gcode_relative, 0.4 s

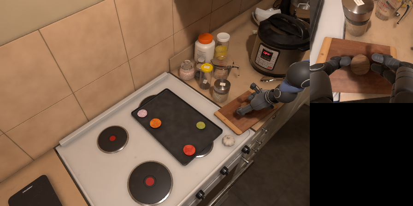R 639 -489 959, 53 -15 -83, -11 -99 11, 54, tips 0 -39 165, 15 37 166, -15 37 166. Base. Camera 371 253 1836, 52 -39 -76, -68 -73 -10

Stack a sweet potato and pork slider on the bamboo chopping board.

G91 G1 X-1.6 Y-0.3 Z17.3 A0.0 B0.0 C0.0 S62.3
M100 (thumb) 0.0 -0.7 1.2
M100 (index) 0.0 0.4 1.5
M100 (middle) 0.0 3.2 3.3
